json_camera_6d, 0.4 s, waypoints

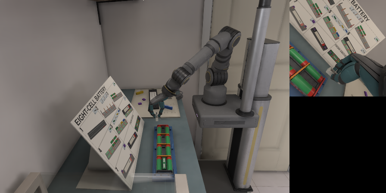R 56 89 876, 4 91 41, -100 0 9, 7, tips 13 29 104, 18 48 106, 3 50 105. Base. Camera 1389, -6 -91 -41
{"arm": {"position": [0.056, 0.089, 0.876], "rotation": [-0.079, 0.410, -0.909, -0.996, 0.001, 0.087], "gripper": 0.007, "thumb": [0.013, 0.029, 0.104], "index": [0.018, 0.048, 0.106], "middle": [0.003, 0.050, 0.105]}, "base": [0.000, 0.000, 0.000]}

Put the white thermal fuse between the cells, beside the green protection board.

{"arm": {"position": [0.069, 0.154, 0.738], "rotation": [-0.111, 0.404, -0.908, -0.994, -0.026, 0.110], "gripper": 0.000, "thumb": [0.014, 0.039, 0.101], "index": [0.017, 0.041, 0.103], "middle": [0.003, 0.046, 0.104]}, "base": [0.000, 0.000, 0.000]}
